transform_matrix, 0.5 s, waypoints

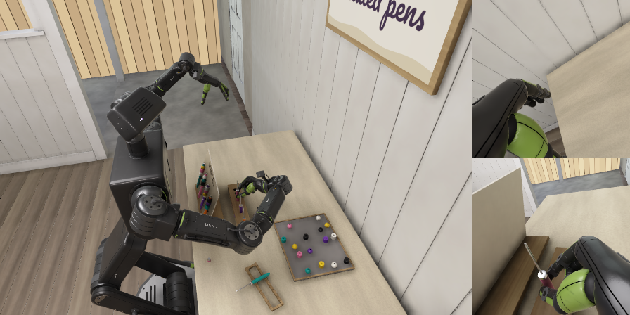R 363 58 80, -77 1 -63, 1 100 1, 0, tips 15 35 124, 17 55 125, 7 45 63, -10 43 56, -22 42 51. L 339 432 347, 0 0 -100, -99 -10 0, 96, tips 15 12 123, 21 -106 124, 4 -106 125, -13 -107 122, -28 -104 102. Base. Camera 205 -893 1035, 13 78 -62, 98 -20 -5
right matrix: -0.633 0.007 -0.774 0.363 0.000 1.000 0.010 0.058 0.774 0.007 -0.633 0.080; gripper: 0.000; thumb: 0.015 0.035 0.124; index: 0.017 0.055 0.125; middle: 0.007 0.045 0.063; ring: -0.010 0.043 0.056; little: -0.022 0.042 0.051
left matrix: 0.101 -0.995 0.001 0.339 -0.995 -0.101 0.000 0.432 0.000 -0.001 -1.000 0.347; gripper: 0.096; thumb: 0.015 0.012 0.123; index: 0.021 -0.106 0.124; middle: 0.004 -0.106 0.125; ring: -0.013 -0.107 0.122; little: -0.028 -0.104 0.102
base: 0.000 0.000 0.000

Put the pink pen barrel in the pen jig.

right matrix: -0.641 0.007 -0.767 0.363 -0.004 1.000 0.013 0.057 0.767 0.011 -0.641 0.056; thumb: 0.020 0.069 0.107; index: 0.023 0.022 0.106; ring: -0.011 0.044 0.056; little: -0.021 0.042 0.050
left matrix: 0.101 -0.995 0.002 0.339 -0.995 -0.101 0.001 0.432 0.000 -0.002 -1.000 0.347
